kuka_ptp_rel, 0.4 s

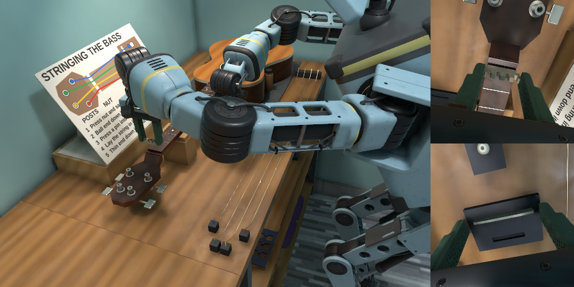R joints 129 -9 -108 72 -75 75 167, 483 111 23, -1 -1 -100, -100 -1 1, 88. L joints 131 42 -92 71 -84 97 119, 615 330 156, 1 0 -100, 100 0 1, 43. Torso joints 365. Base. Camera 114 939 676, 37 -72 -59, -91 -40 -8

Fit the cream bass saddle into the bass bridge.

R: PTP_REL {A1 -0.52, A2 -0.19, A3 -0.43, A4 -0.31, A5 -0.28, A6 -0.43, A7 0.41}
R: GRIP(48.0)
L: PTP_REL {A1 -2.11, A2 0.30, A3 -0.40, A4 0.44, A5 -0.91, A6 -2.23, A7 -0.01}
L: GRIP(33.3)
